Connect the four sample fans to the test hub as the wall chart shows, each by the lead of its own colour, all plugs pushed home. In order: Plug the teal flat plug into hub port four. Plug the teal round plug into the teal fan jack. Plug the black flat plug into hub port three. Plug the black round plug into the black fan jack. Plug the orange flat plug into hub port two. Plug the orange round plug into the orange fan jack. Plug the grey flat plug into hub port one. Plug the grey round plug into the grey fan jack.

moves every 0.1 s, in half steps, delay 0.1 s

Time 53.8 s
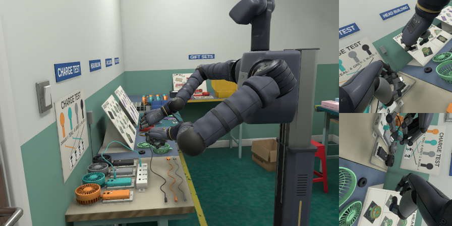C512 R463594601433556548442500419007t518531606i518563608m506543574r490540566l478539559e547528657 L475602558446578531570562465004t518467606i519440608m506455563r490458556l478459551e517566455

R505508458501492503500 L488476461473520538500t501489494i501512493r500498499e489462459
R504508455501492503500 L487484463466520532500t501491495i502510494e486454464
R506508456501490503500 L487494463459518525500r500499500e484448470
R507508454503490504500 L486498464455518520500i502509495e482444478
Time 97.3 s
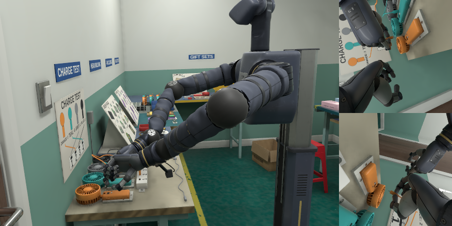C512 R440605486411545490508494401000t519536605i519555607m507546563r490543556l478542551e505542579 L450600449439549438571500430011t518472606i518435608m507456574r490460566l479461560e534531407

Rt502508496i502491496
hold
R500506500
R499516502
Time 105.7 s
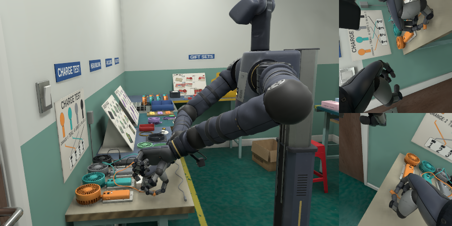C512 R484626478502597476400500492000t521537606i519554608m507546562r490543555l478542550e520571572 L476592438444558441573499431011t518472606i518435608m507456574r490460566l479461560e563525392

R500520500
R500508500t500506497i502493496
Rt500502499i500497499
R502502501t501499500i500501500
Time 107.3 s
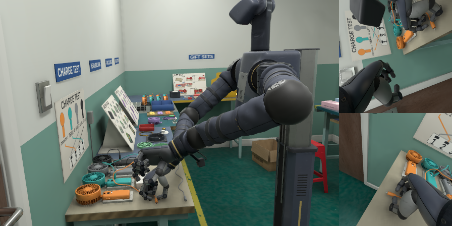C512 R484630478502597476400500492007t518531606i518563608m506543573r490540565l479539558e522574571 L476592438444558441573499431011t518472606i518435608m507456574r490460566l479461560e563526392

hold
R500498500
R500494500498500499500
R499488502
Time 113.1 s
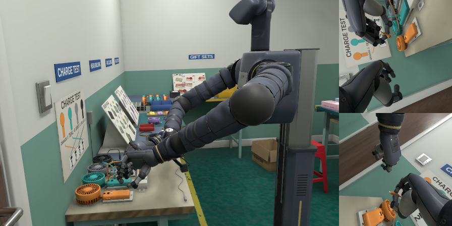C512 R459599481434568470466436431000t518537606i519555608m506545562r490543556l478542551e513563590 L462597444442553439572500431011t518472606i518435608m507456574r490460566l479461560e546527399

R463502507542484527500t501510494i502489493l500500499 L469510514
R466504506542484527500t501509495i502490494 L471510515498500504500
R465502507542484527500 L471510515498500504500
R465504507542484527500m500500501l500500501e480440472 L471510515496502503500
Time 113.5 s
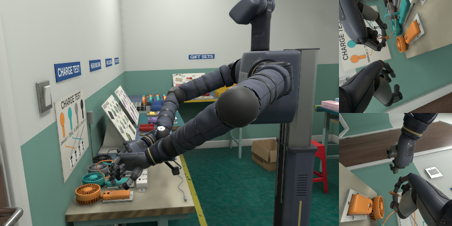C512 R449600484421559483490461409000t518537606i521555609m506545562r490543555l478542550e507548586 L454599447440551438572500430011t518472606i518435608m507456574r490460566l479461560e538530404

R467506508540484526500t501512493i500488492r500500501 L474508512e475504519
R468506507540486524500t501511494i500489493 L483504507e482498514
R473512505532488520500t501510494i500490493 L491502505
R483520503522492513500t502511494i501489493
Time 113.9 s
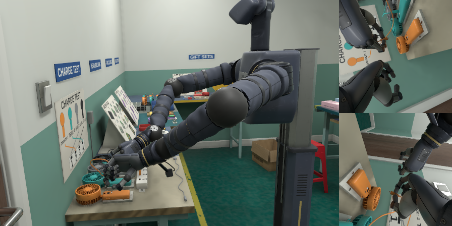C512 R442601485413547489506488401000t518537606i521555609m506545562r490543556l478542551e504538579 L449600449439549438571499430011t518472606i518435608m507456574r490460566l479461560e534530407

R492524503513496506500t502510495i500490494e504520493
R496520503505498503500e505530503
R499516502t502511494i500489493
Rt502511494i496491494
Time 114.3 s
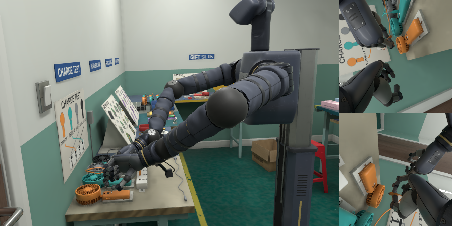C512 R440606486411545490508495400000t517536607i525553608m506545563r490543556l478542551e505542578 L449600449439550438571499430011t518472606i518435608m507456574r490460566l479461560e534530407

hold
hold
Rt503510494
hold
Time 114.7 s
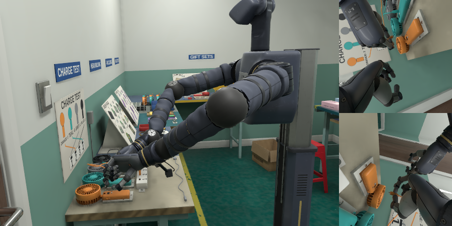C512 R441606485411545490508495400000t517537607i522554608m506545563r490543556l478542551e505542578 L449601449439550438571499430011t518472606i518435608m507456574r490460566l479461560e534530407

hold
hold
R498510499499500502500
R496522498498500504500
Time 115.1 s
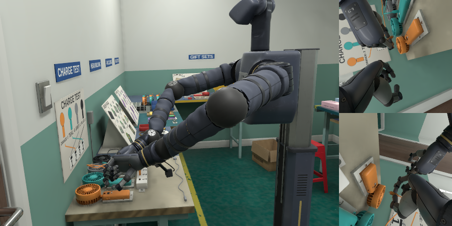C512 R440606485411545490508494401000t518536606i522554608m506545563r490543556l478542551e505542578 L450601449439550438571499430011t518472606i518435608m507456574r490460566l479461560e534531407

R496532498499500506500
R495534497498502508500
R497532496t504511494e521550494
R501528498501500503500e518544495
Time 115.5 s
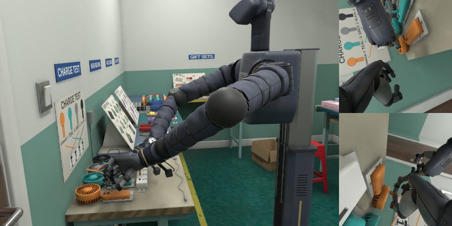C512 R439613485409541490508494400000t518536606i522554608m506545563r490543556l478542551e509554577 L449601449439550438571499430011t518472606i518435608m507456574r490460566l479461560e534530407

R500522500e516534499
R500516500
hold
R502502501
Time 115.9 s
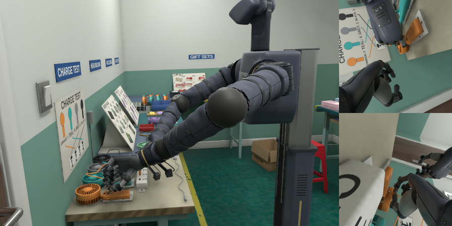C512 R439617485409541491508494400000t519536606i522554608m506545563r490543556l478542551e512559576 L449601449439550438571499430011t518472606i518435608m507456574r490460566l479461560e534530407

hold
hold
R497502501
R496504503e508514502
R497504501e510518503
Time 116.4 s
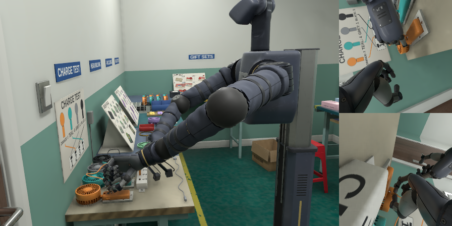C512 R439618485409541491508494400000t519536606i522554608m506545563r490543556l478542551e512560576 L449601449439550438571499430011t518472606i518435608m507456574r490460566l479461560e534530407

R499504502
R502504501
R502506501e510516503
R504506500t503512493i499489493
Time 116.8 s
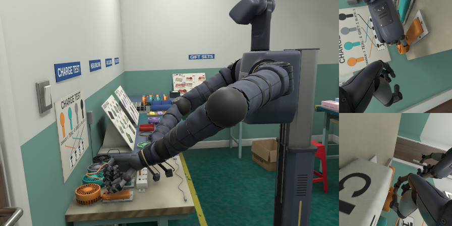C512 R439618485409540491508494400000t519536606i522554608m506545563r490543556l478542551e514563577 L450600449439550438571499430011t518472606i518435608m507456574r490460566l479461560e534530407

R506506501t503514492i499487491
R508504502499500497500t504516490i501486490
R511504501t504518489
R512504499500498496500t504520487i503484488 L499500497
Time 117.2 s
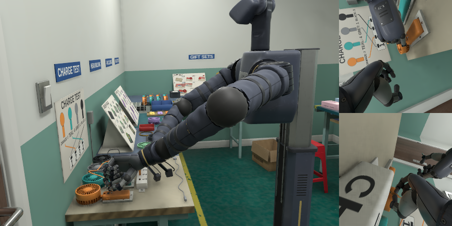C512 R440619486409541491507494400000t519536606i519554608m506545562r490543556l478542551e514563578 L450600449439549438571499430011t518472606i518435608m507456574r490460566l479461560e534530407

R511504496501498494500t504522485i504483487
R511506496501500494500i504482487
R512506497
R512506497500498496500
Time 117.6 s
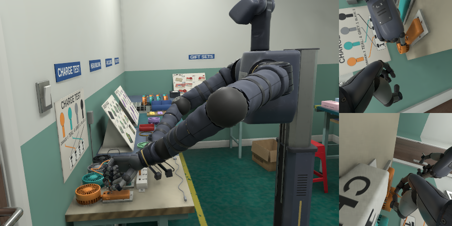C512 R440619486411544491507494400000t519537607i519554609m506545563r490543556l478542551e513561578 L449600449439549438571499430011t518472606i518435608m507456574r490460566l479461560e534530407

R511506496
hold
hold
hold
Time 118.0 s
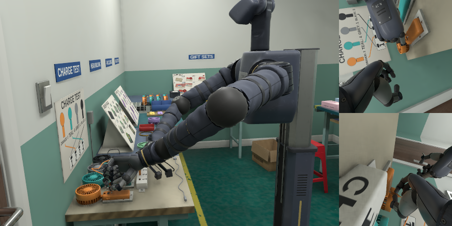C512 R440619486411545491507494400000t518537607i519554609m506545563r490543556l478542551e512561578 L449600449439549438571499430011t518472606i518435608m507456574r490460566l479461560e534530407

R512508497t505519487i504483488
R513508495t505518488i504484489
R512508497t505517489i504485490 L501500503
R512508497t504516489i503486490
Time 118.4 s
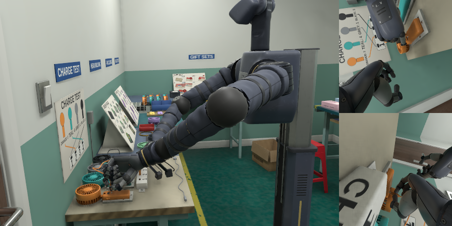C512 R441619486411545491508494400000t519537607i519555609m506545563r490543556l478542551e512561579 L450600449439549438571499430011t518472606i518435608m507456574r490460566l479461560e534530407

hold
R508508497t504515490
Ri503487490
R505508498
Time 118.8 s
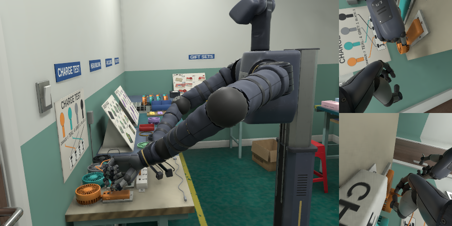C512 R442619486411545490508494400000t519537607i519555609m506545563r490543556l478542551e513561579 L450600449439549438571499430011t518472606i518435608m507456574r490460566l479461560e534530407

Ri503487491
hold
Rt504515491
Rt504520487i504482487
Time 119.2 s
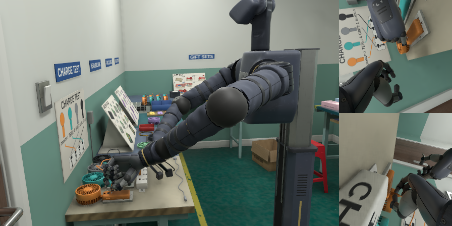C512 R442619486411545490508494400000t519537606i519555609m506545563r490543556l478542551e513561579 L450600449439549438571499430011t518472606i518435608m507456574r490460566l479461560e534530407

R504508497t504521486i504481486
R504510497i505481486
R504514497
R504518500
